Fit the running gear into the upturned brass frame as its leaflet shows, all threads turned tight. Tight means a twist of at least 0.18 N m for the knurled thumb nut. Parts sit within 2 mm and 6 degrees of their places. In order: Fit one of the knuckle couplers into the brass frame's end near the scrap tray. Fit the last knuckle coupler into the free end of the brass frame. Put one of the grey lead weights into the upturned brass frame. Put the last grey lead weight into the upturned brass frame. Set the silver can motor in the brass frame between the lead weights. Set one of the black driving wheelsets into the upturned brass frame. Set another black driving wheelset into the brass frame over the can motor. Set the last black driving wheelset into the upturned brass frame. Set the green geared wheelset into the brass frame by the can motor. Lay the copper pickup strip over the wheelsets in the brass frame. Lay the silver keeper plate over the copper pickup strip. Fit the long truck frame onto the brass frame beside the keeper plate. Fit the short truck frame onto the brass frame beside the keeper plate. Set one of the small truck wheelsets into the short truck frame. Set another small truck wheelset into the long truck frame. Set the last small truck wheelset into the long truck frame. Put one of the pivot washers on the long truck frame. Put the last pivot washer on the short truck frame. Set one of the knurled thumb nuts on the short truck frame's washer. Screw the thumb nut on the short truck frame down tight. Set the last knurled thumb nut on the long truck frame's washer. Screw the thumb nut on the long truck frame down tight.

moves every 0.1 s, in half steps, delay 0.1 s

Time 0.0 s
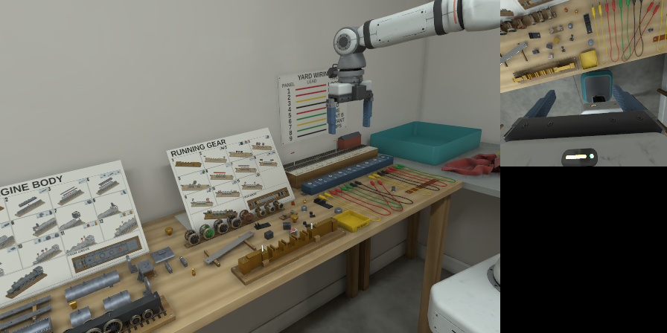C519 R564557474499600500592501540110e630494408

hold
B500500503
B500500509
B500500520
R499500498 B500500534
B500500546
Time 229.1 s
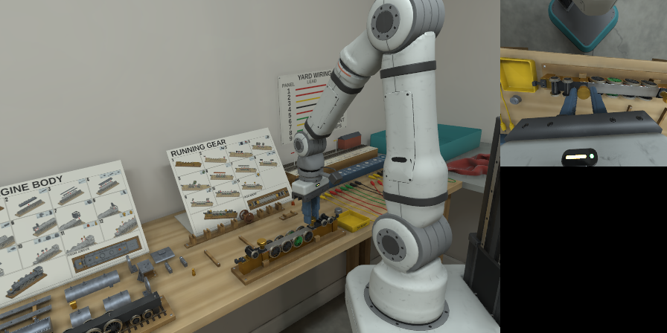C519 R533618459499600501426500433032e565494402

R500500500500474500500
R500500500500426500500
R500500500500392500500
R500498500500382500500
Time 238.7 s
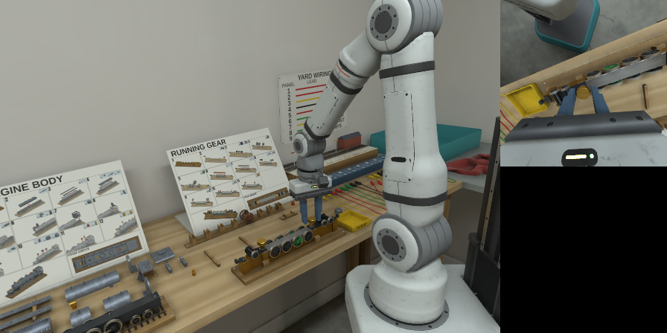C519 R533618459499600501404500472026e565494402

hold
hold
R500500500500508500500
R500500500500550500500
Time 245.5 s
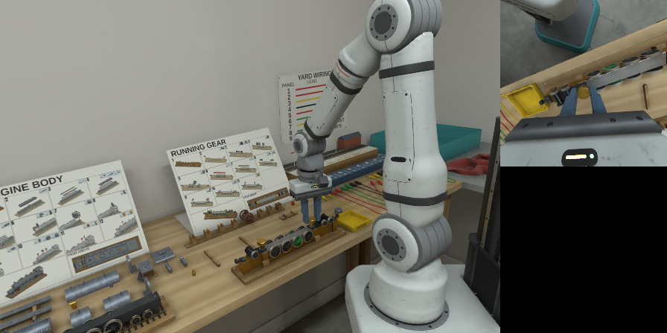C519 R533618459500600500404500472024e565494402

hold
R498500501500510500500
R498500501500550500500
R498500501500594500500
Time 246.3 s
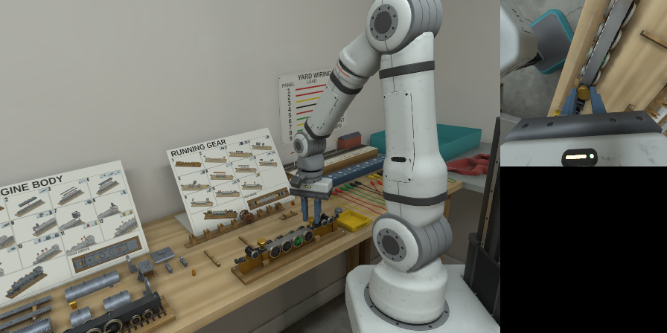C519 R533619459499600500427499568024e565494402

R498500501500622500500
R500500500500622500500
R500500500500620500500
R500500500500620500500
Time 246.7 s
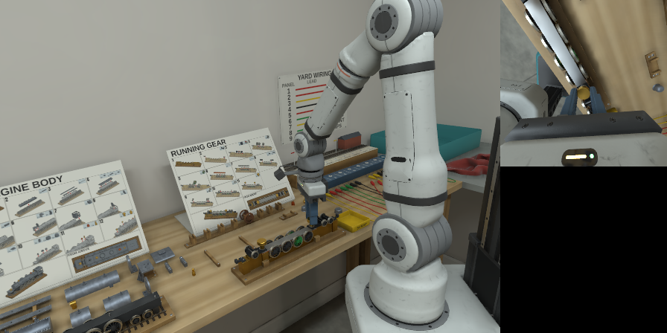C519 R533619459499600501508500600024e565494402

R500500500500620500500
R500500500500620500500
R500500500500620500500
R500500500500620500500
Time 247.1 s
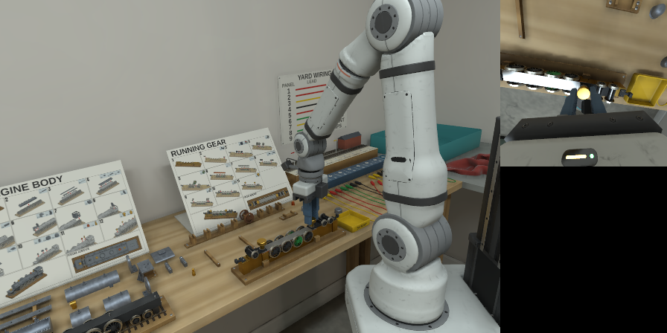C519 R533619459499600501583500556024e565494402

R500500500500620500500
R500500500500620500500
R500498500500620500500
R500498500500620500500
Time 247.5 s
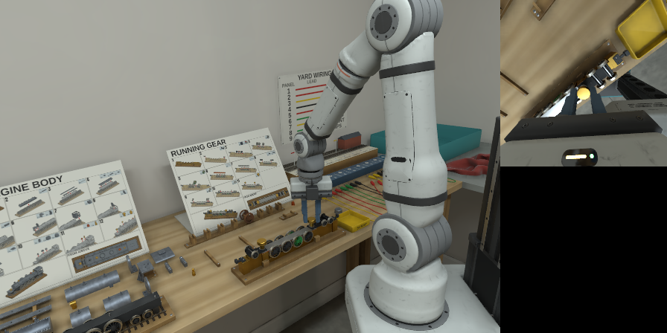C519 R533619459499600501595501470024e565494402

R500498500500620500500
R500498500500620500500
R500498500500620500500
R500498500500620500500
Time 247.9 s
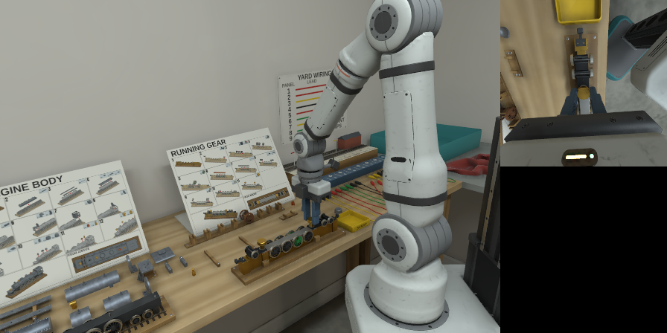C519 R533619459500600501536501407024e565494402

R500498500500620500500
R500498500500620500500
R500498500500620500500
R500498500500612500500
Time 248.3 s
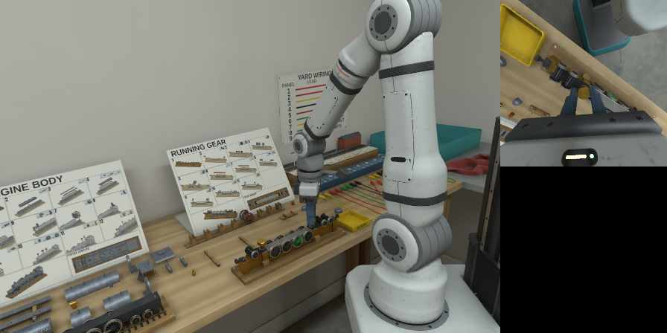C519 R533619459500600500450500414024e565494402

R500498500500570500500
hold
hold
R500498500500500500500
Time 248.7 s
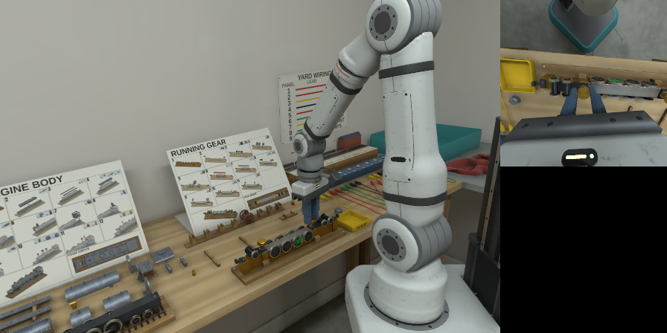C519 R533619459500600500426500433024e565494402

R500498500500500500510
R500498500500500500507
hold
hold
R499500498500492500500
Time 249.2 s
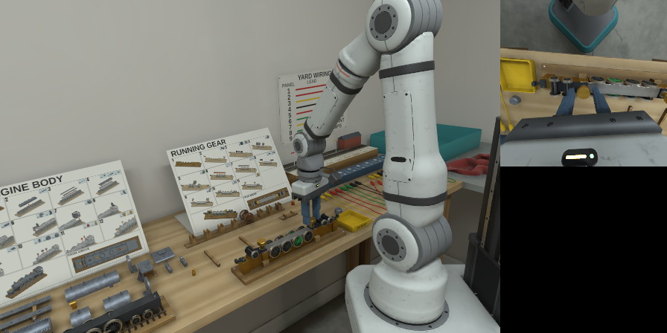C519 R533618459500600500426500433031e565494402

R499500498500452500500
R500500500500408500500
R500500500500388500500
R500500500500386500500
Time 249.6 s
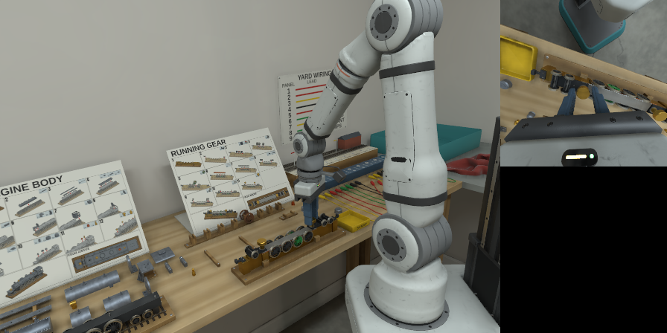C519 R533618459500600501463500407031e565494402

R500500500500384500500
R500500500500384500500
R500500500498384501500
R502500499498384501500
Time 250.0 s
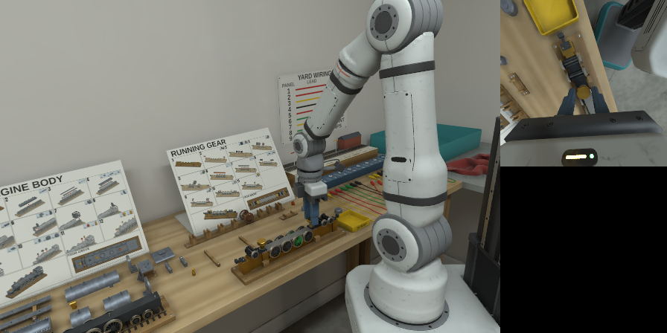C519 R533619459500600501547501412031e565494402

R503500501500384500500
R501500502500384500500
R500500500500384500500
R500500500500384500500
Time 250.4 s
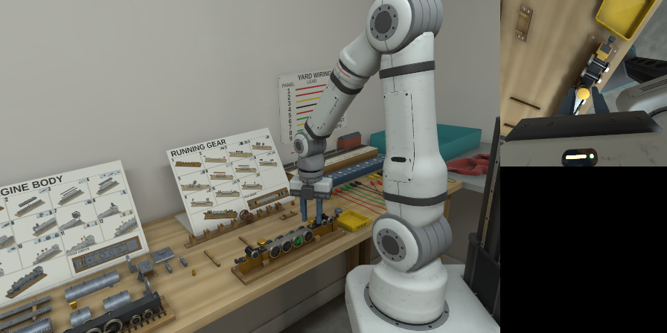C519 R533619459499600500598501479031e565494402

R500500500500384500500
R498500501500384500500
R498500501500384500500
R500500500500384500500
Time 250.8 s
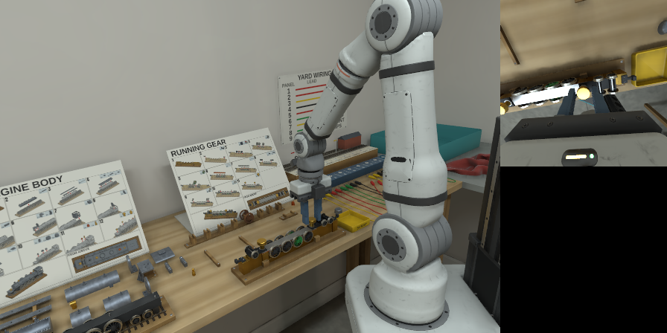C519 R533619459499600501579500561031e565494402

R500500500500384500500
R500500500500384500500
R500498500500384500500
R500498500500384500500
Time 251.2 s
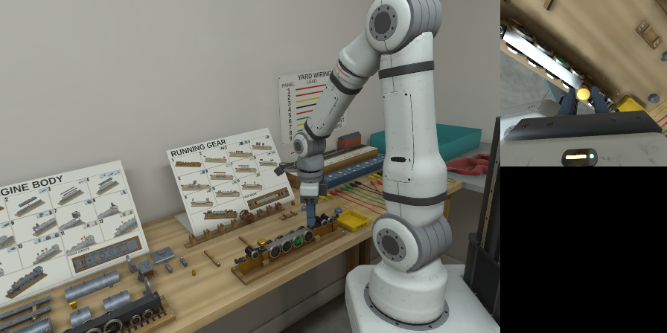C519 R533619459499600500505500600031e565494402

R500500500500384500500
R500500500500392500469
R500500500500432500500
hold
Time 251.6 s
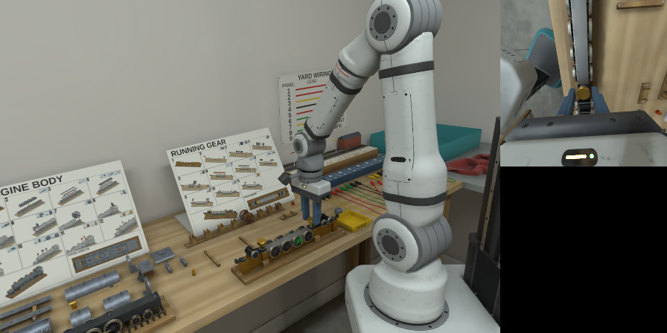C519 R533619459499600500431499573026e565494402

hold
R498500501500508500500
R500500500500548500500
R501500502500592500500
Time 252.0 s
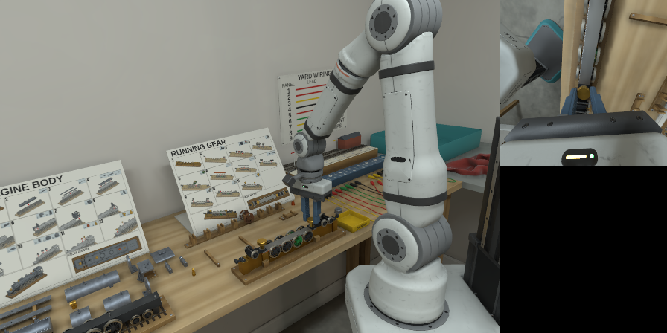C519 R533619459499600500433500574024e565494402

R501500502500612500500
R501500502502616499500
R501500502502616499500
R501500502500616500500
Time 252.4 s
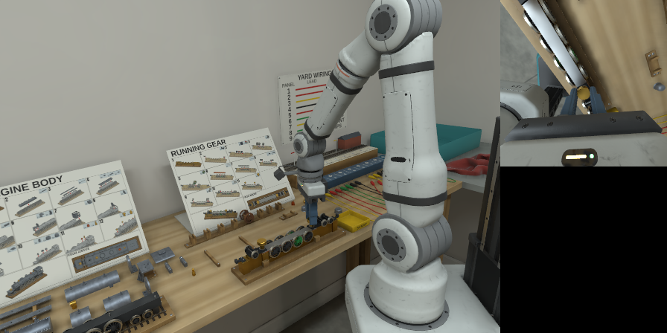C519 R533619459499600500509500600024e565494402

R500500500500616500500
R500500500500616500500
R500500500500616500500
R500500500500616500500
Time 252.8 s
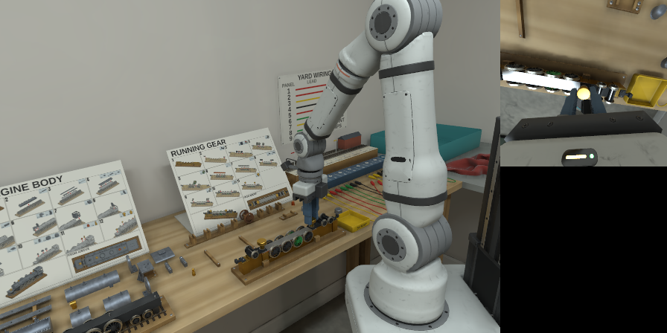C519 R533619459499600500582500558024e565494402

R500500500500616500500
R500500500500618500500
R500500500500618500500
R500500500500618500500
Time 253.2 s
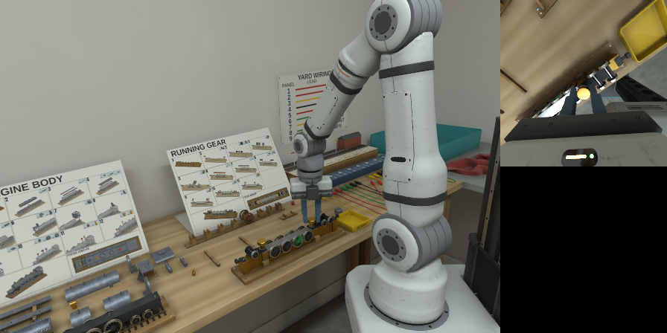C519 R533619459500600501597501475024e565494402

R500500500500618500500
R499500498500618500500
R499500498500618500500
R500500500500618500500
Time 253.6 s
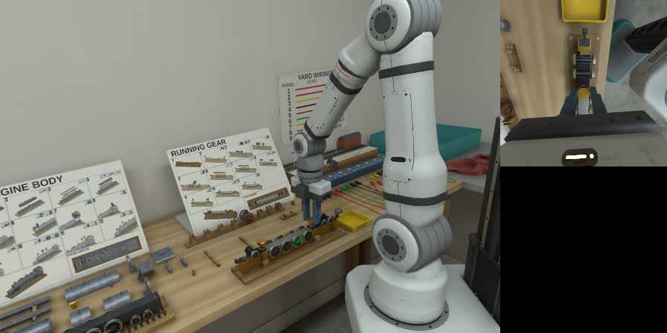C519 R533619459499600500543501410025e565494402

R500500500500616500500
R500498500500618500500
R500498500500618500500
R500500500500610500500
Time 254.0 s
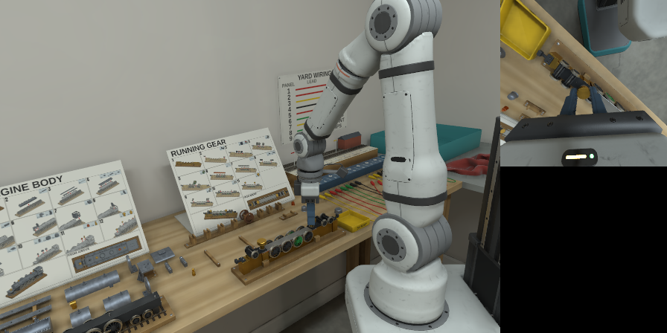C519 R533619459499600500459500409025e565494402

R499500498500570500500
hold
hold
R499500498500502500500
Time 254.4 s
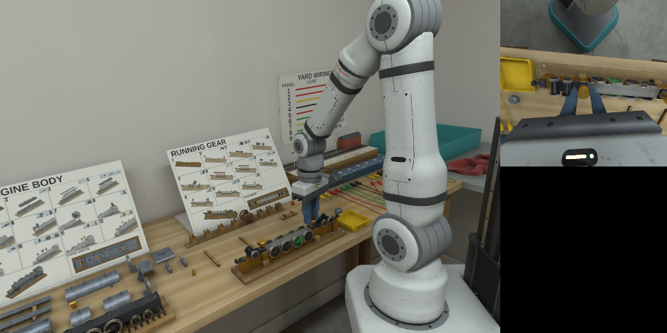C519 R533619459499600501426500433024e565494402

hold
hold
R499500498500500500510
hold
hold
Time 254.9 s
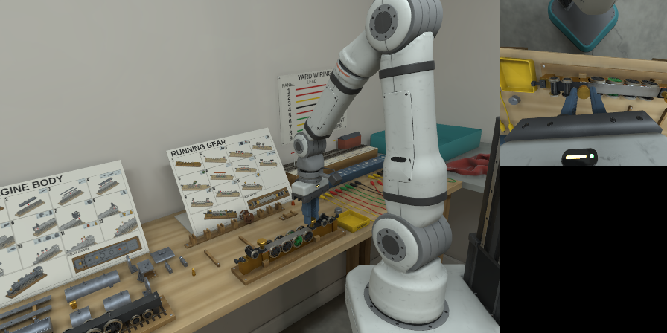C519 R533619459499600501426500433029e565494402

hold
hold
hold
R500486500500496500536
R499472498500490500500
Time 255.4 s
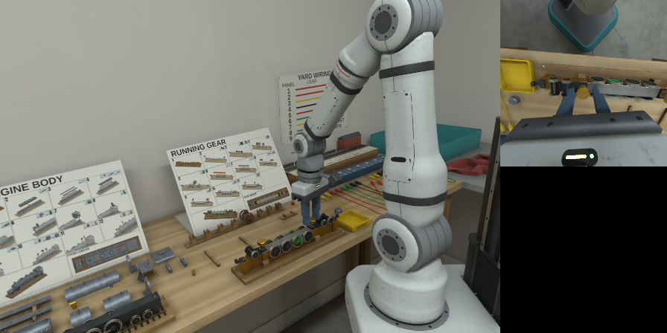C519 R533618459499600501426500432042e566493401

R494454496500470500500
R490440495500448500500
R487434492500428500500
R484438490500416500500
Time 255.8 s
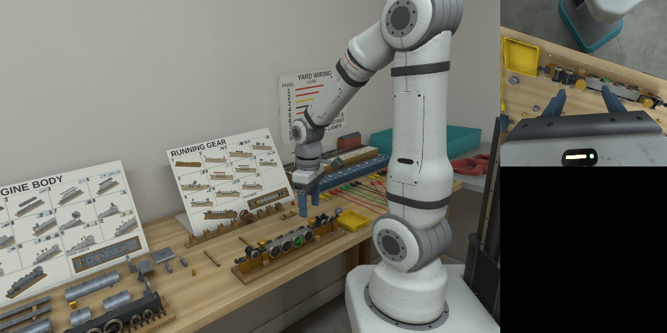C519 R531606458499600501455500411069e570493393

R484456488499410498500
R484474488499410498500
R484490490498410501500
R482496491498410501500
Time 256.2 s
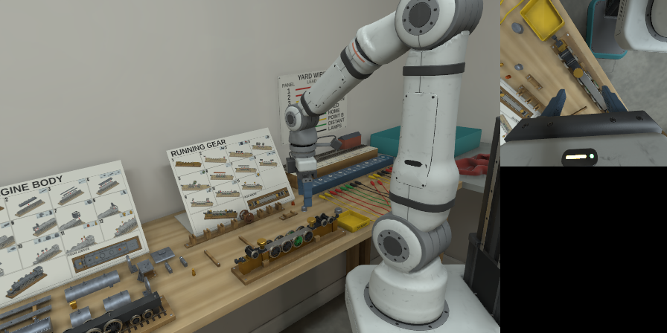C519 R527599455499600500521501402069e573493389

R482500491500410500500
R484500488500410500500
R486500488500410500500
R484500488500410500500
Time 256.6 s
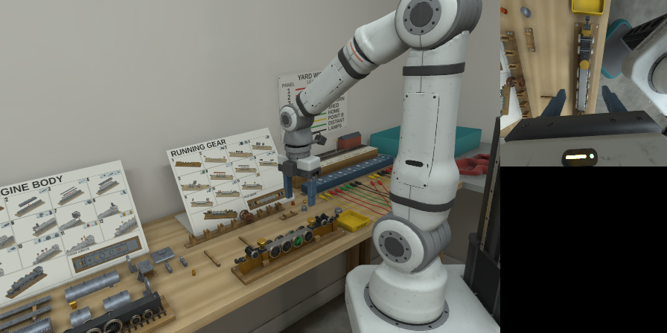C519 R524599453500600501578501437069e573493389

R482500491498410501500
R482500491498410501500
R484500490500410500500
R484500488500410500500
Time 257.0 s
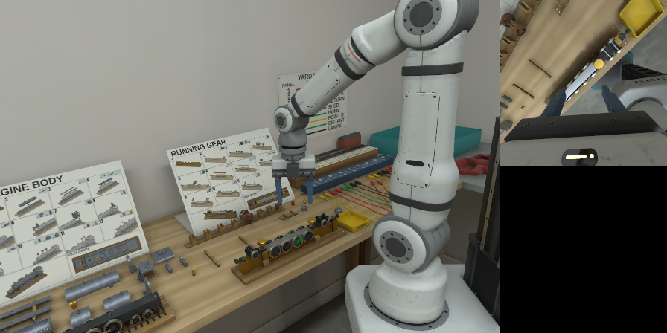C519 R520599451499600500600501500069e572493390

R484500490500416500500
R487500492500428500500
R492500494500452500500
R495500497500474500500
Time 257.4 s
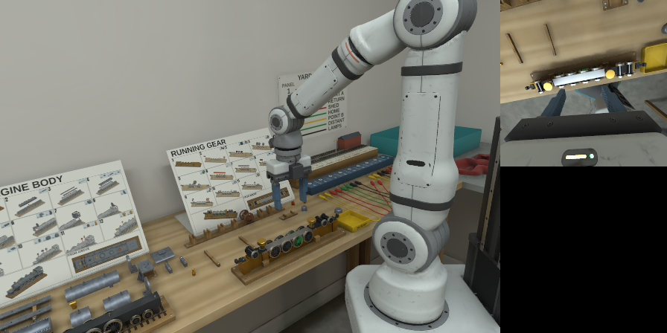C519 R517599449500600501587500550069e572493390

hold
hold
R500500500500500500500
hold
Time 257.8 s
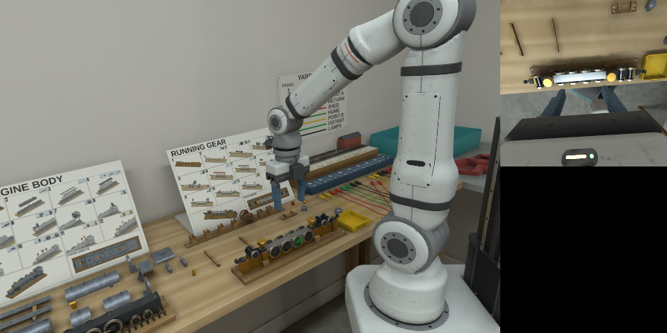C519 R517599449500600501584500553069e572493391

hold
hold
hold
hold
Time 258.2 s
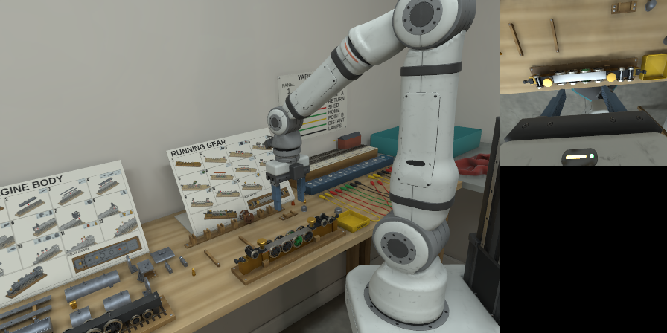C519 R517599449500600501584500554069e572493391

hold
hold
hold
hold
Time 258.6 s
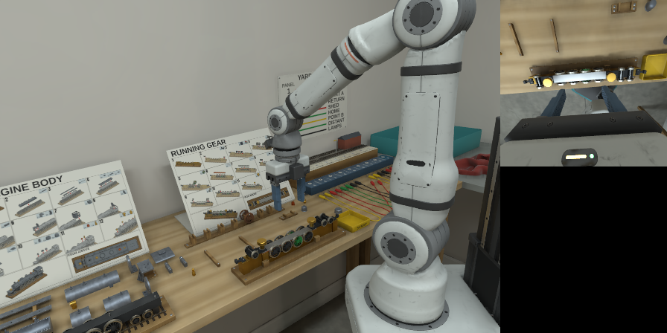C519 R517599449500600501584500553069e572493391

done
